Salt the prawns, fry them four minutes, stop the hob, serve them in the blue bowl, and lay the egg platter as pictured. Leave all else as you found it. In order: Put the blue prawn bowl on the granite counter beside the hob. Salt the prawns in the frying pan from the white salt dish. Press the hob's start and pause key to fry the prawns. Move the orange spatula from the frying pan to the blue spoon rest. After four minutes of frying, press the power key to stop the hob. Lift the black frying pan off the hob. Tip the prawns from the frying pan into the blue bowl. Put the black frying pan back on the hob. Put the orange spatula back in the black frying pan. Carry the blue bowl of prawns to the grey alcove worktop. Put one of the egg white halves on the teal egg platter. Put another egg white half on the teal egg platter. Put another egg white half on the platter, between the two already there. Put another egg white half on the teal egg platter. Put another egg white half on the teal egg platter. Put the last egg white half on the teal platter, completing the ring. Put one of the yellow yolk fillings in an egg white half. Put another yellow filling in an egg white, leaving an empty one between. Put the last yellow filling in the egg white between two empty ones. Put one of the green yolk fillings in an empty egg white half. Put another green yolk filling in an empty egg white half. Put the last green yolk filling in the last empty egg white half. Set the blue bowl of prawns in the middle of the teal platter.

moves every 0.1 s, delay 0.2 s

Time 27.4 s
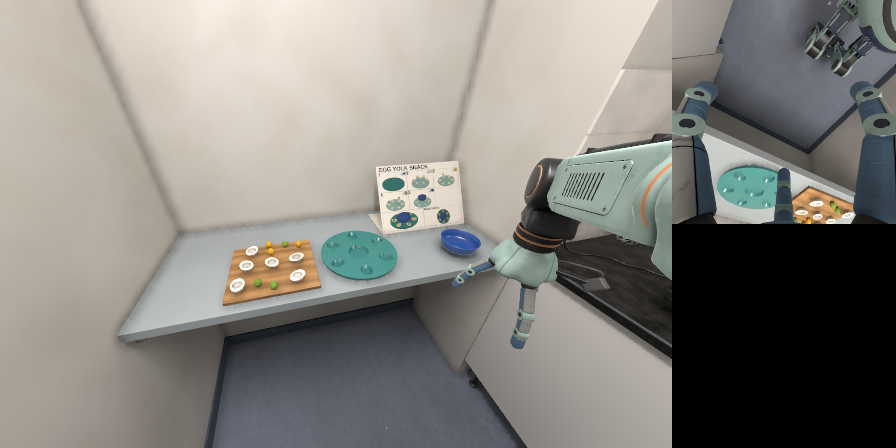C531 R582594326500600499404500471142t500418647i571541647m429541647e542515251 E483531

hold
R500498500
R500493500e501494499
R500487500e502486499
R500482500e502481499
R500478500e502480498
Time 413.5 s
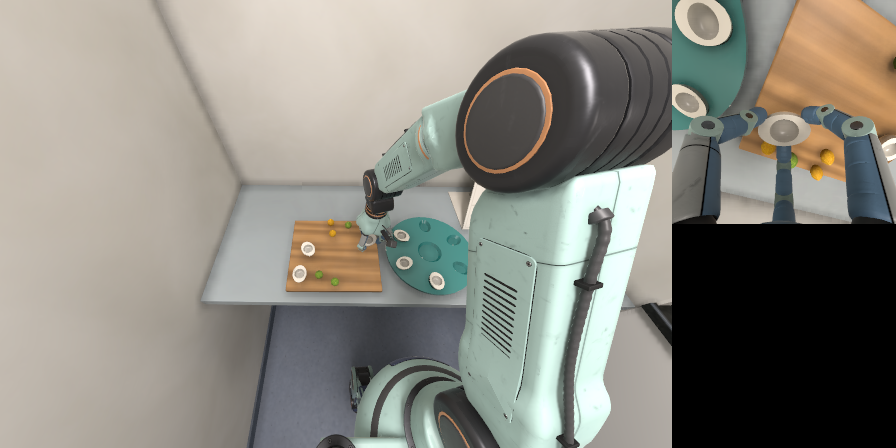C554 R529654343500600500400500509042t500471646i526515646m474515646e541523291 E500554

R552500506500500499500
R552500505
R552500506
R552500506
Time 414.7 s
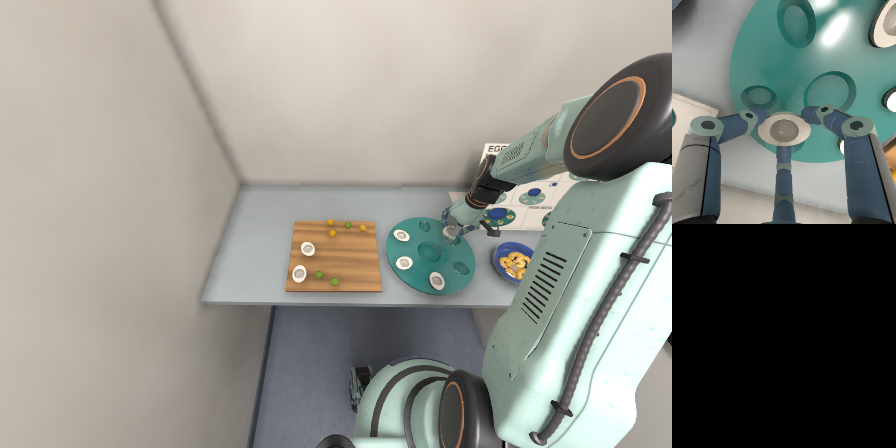C554 R596654351499600500400499509042t500471646i526515646m474515646e572529296 E500554

hold
hold
R499500500500500499500
hold
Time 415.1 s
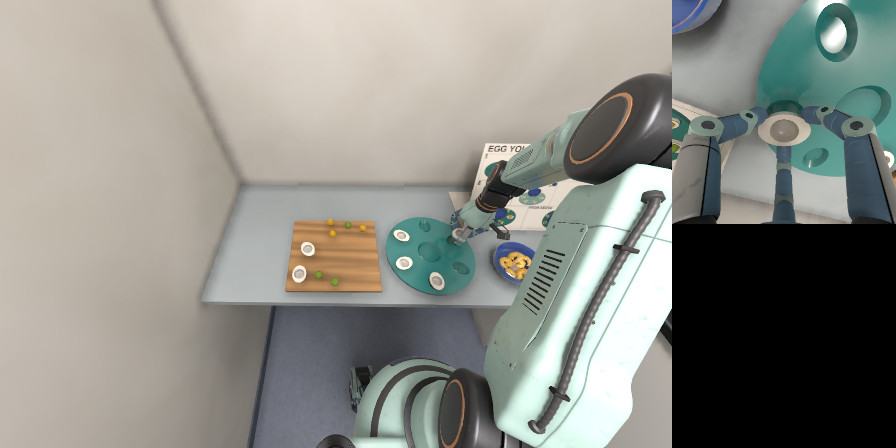C554 R604659351499600500400499509042t500471646i526515646m474515646e577533298 E500554

R500500500
hold
hold
R499508500
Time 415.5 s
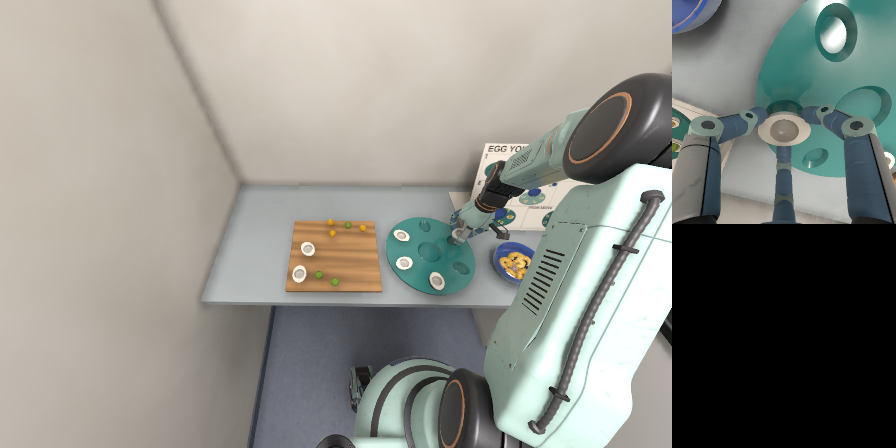C554 R604659351500600500400500509042t500471646i526515646m474515646e577533298 E500554

R499515500
R499517501
R499514501t500503499i496497498m505498498
R500509500t500501500i499499500m502499500
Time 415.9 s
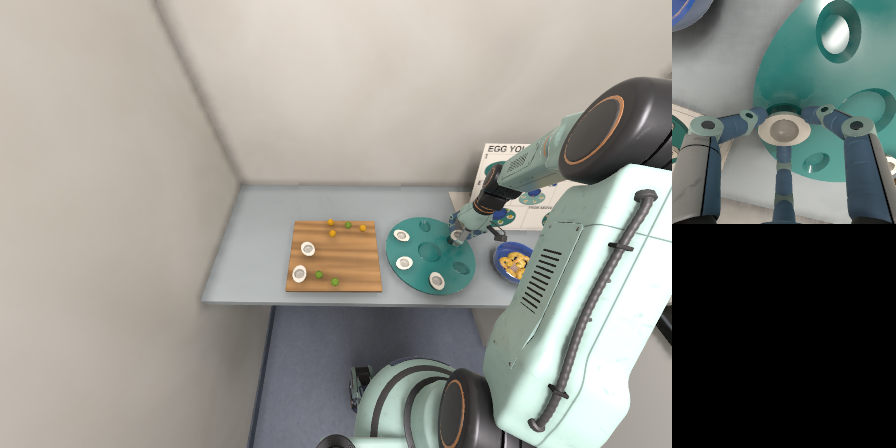C554 R604662351500600500400500509042t500471646i526515646m474515646e577535300 E500554

Rt500499500i501501500m499500500
Rt500497500i502502500m497501500
Rt500495500i504503500m496502500
Rt500494500i505503500m495503500
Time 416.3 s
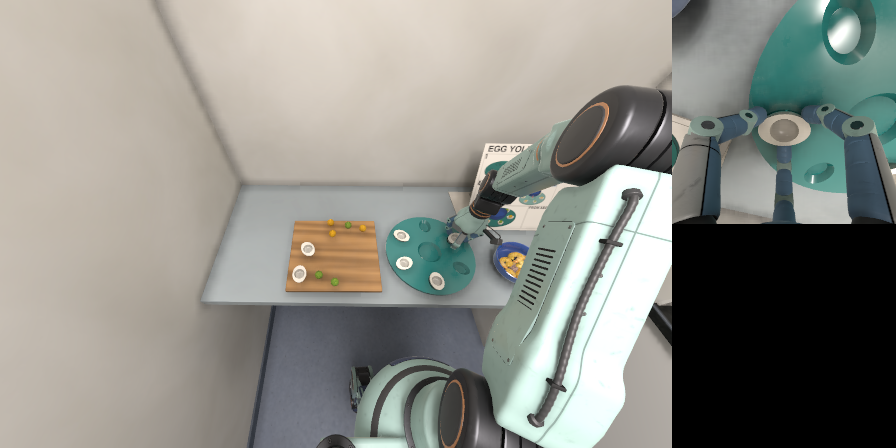C554 R604666352500600500400500509044t500471646i526515646m474515647e578537302 E500554

hold
hold
hold
hold
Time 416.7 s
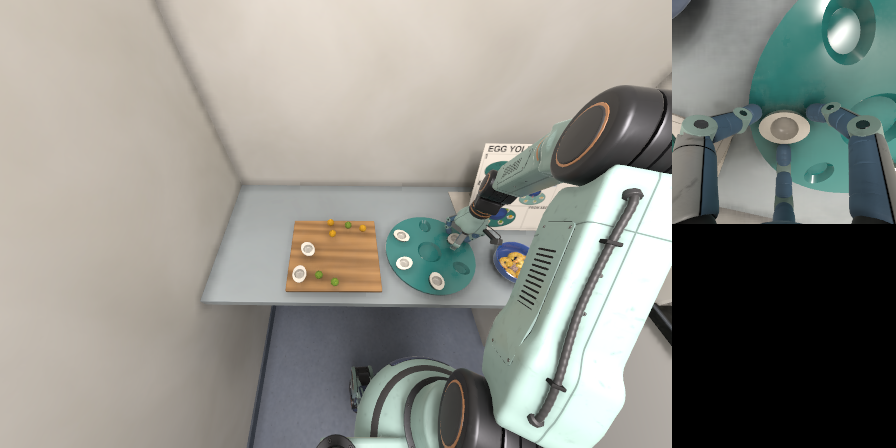C554 R604666352500600500400500509056t500464646i531518646m469518647e578537302 E500554

hold
R498482500
R493466499t500496500i503502500m497502500
R476469498500502500500
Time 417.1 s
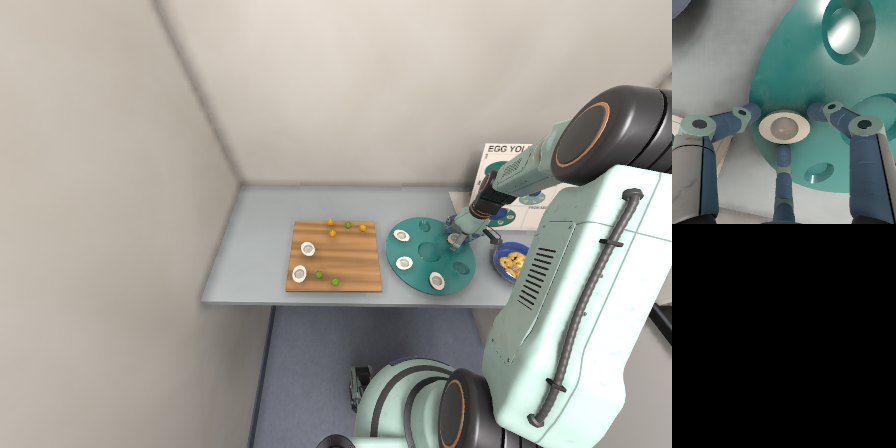C554 R604666352500600500400500509057t500464646i532518646m468518647e578537302 E500554

R458483497500505500500i502501500
R448493496500505500500
R446498496500505501500
R446500495499505501500
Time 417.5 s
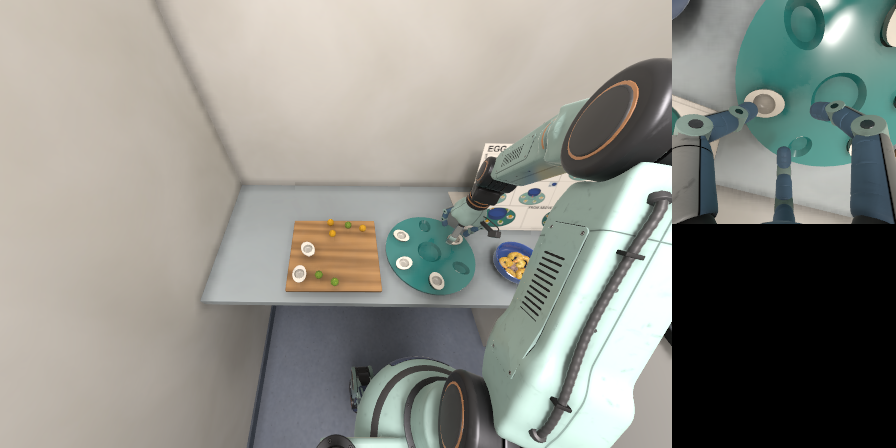C554 R593655351500600500401500513064t500460646i534520646m465520647e570529296 E500554

R446500496500505501500
R445500496500505501500
R445499495500506501500
R446500496500505501500
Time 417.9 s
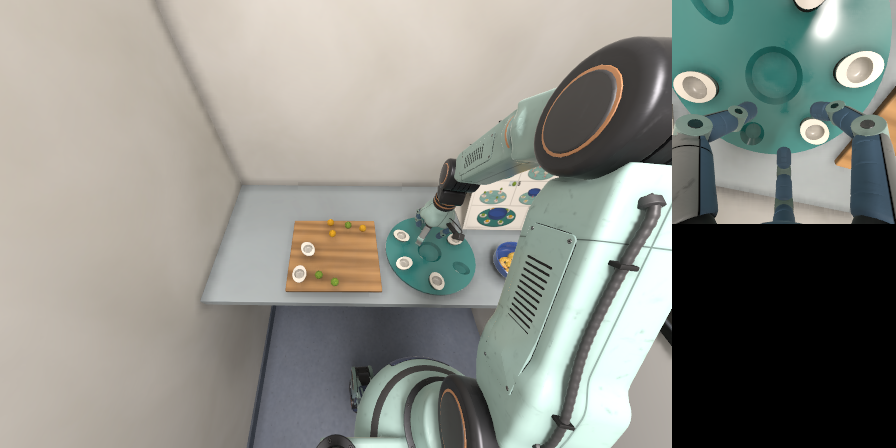C554 R570654349501600500402501520064t500460646i534520646m465520647e559525294 E500554

R445500496500505501500
R446500496500505501500
R445500495499505501500
R445500495499505501500
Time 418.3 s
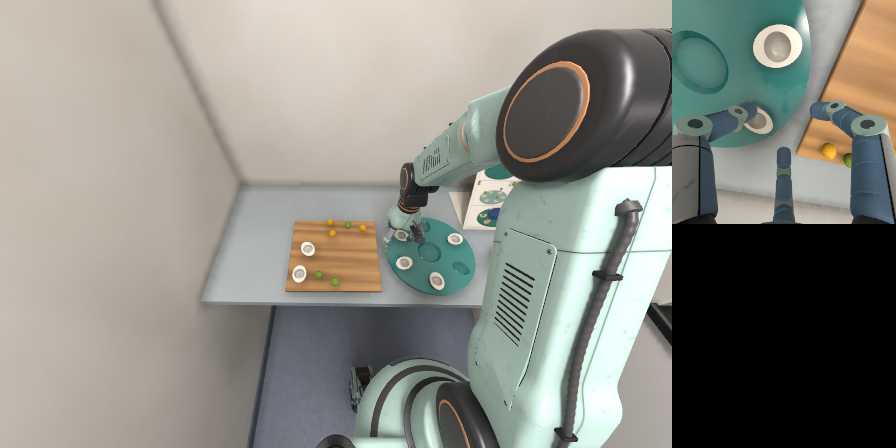C554 R546654347501600501404501528064t500460646i534520646m465520647e548524292 E500554

R446499496500505501500
R445500496500505501500
R445500495500505501500
R446500495500505501500
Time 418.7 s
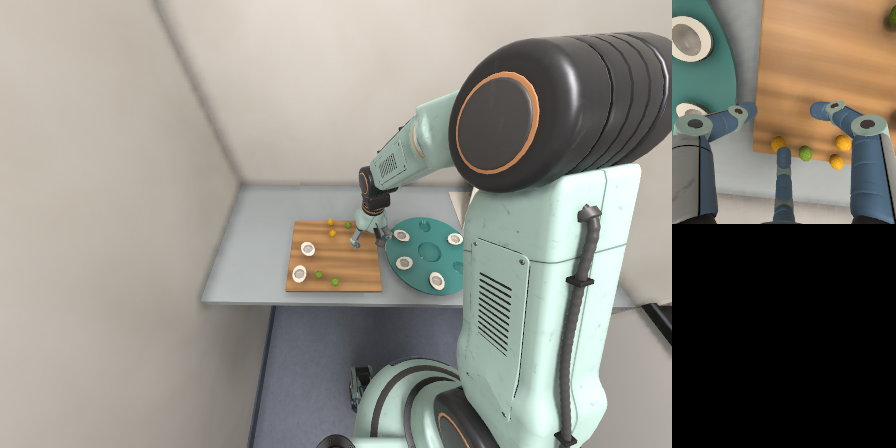C554 R522654345501600500407501536064t500460646i534520646m465520647e538525292 E500554

R445500496500505502500
R446500496500505501500
R447499496500505501500
R456499496500504501500
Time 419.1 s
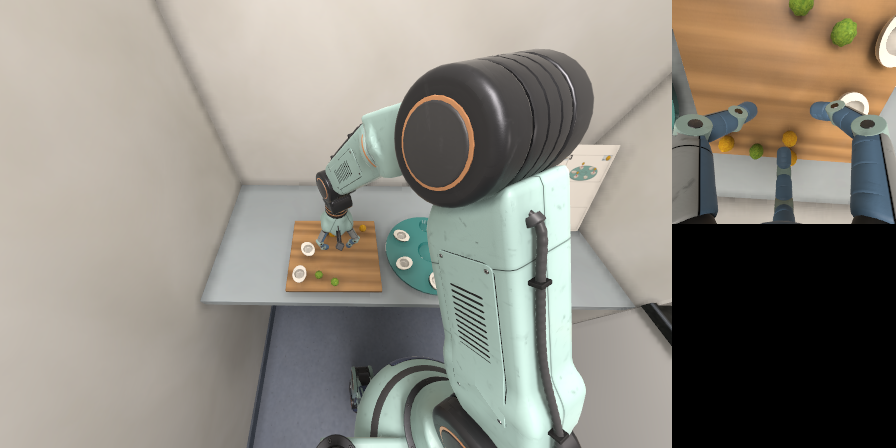C554 R501654343501600500409501542064t500460646i534520646m465520647e526528292 E500554

R467500497500503501500
R482500498500502501500
hold
R500500500
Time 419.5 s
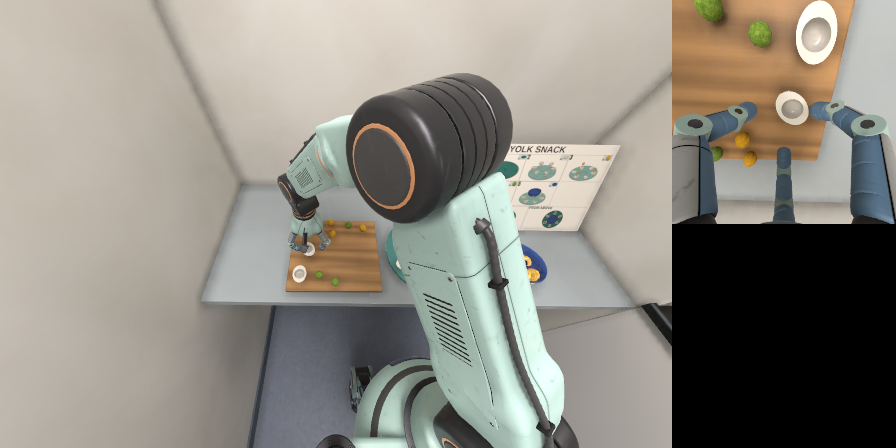C554 R478654342501600500413501549064t500460646i534520646m465520647e517532291 E500554

hold
R500502501
R501512501500499500500
R501523502500498500500
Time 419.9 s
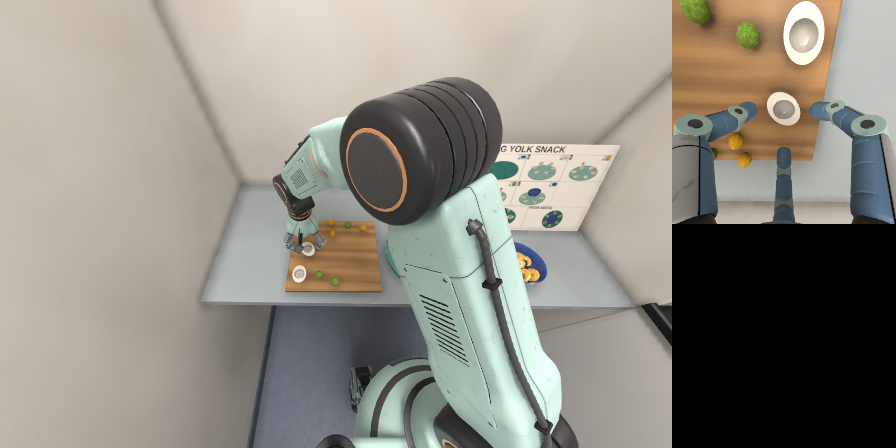C554 R477654341500600500413500550064t500460646i534520646m465520647e516532291 E500554

R501526502
R500523501
R500513500
hold
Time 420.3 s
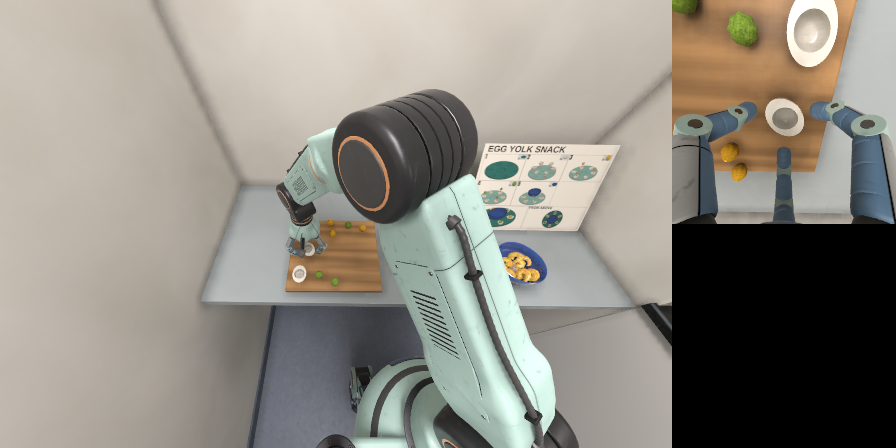C554 R477662342500600500412500548064t500460646i534520646m465520647e514536295 E500554

hold
R500500499t500505500i495497500m505497500
Rt500511500i490494500m510494500
R500501500t500511500i490494500m511494500
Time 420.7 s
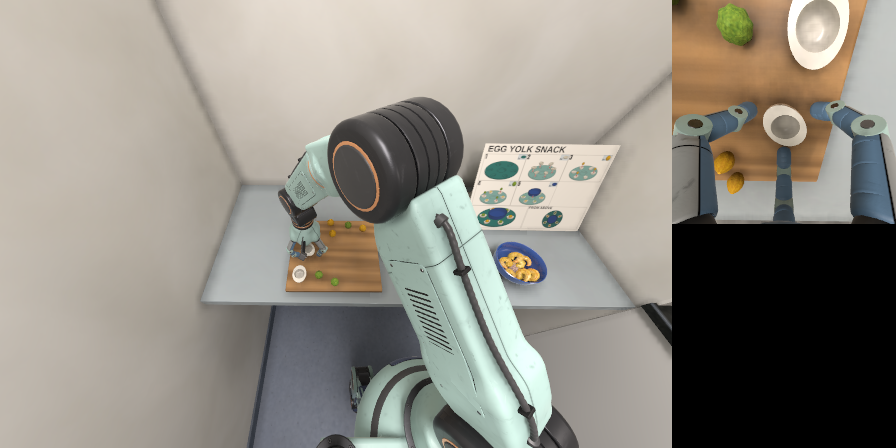C554 R477665342500600500412500548064t500460646i534520646m465520647e513538296 E500554

Rt500508500i494497500m507496500
Rt500503499i496498498m505497498
Rt500504498i493496497m507496497
hold
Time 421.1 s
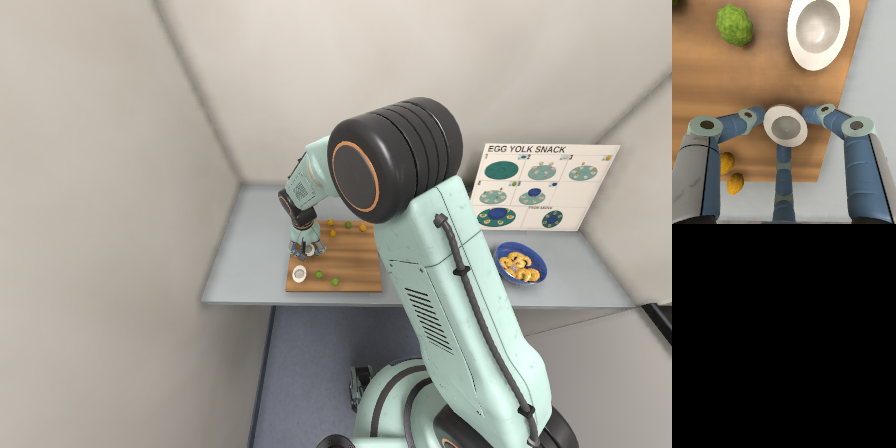C554 R477665342500600500412500548044t500470647i526515647m474515647e513538296 E500554

Ri494497498m505497498
hold
hold
R501481500
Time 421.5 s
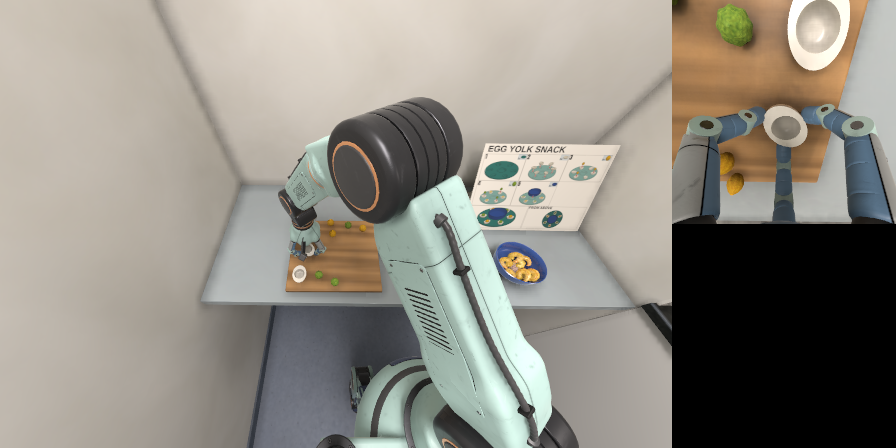C554 R477665342500600500412500548043t500470646i526514646m475514646e513538296 E500554

R505465499500499500500
R523469497500498500500
R541482495500497500500
R551491495500496500500
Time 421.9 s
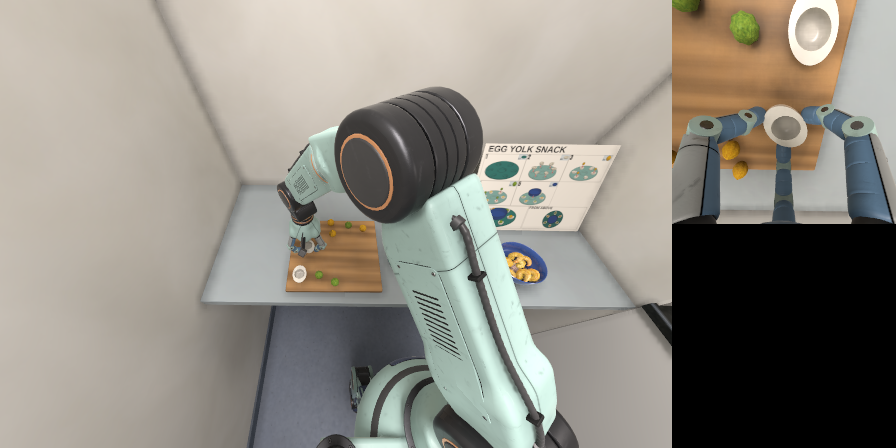C554 R478658342500600500412500547043t500470646i526515646m474514646e516533293 E500554

R554497494499496499500
R554500493499496499500
R554501493500496499500
R554500493500496499500
